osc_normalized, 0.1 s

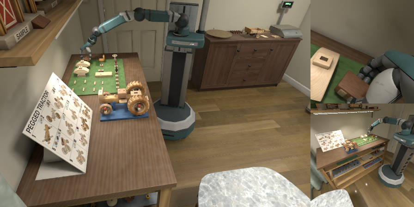R 320 -736 902, 17 8 -98, 6 -100 -7, 37, tips 16 20 124, 24 72 125, 6 72 125. Base. Camera 1691 54 1560, -80 -11 -59, -17 98 4

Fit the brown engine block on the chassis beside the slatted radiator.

[-0.025, 0.090, 0.090, 0.000, -0.001, 0.007, 0.54, 0.000, 0.000, 0.000, 0.000, 0.000, 0.000, 0.000, 0.000, 0.000, 0.000, 0.000, 0.000]
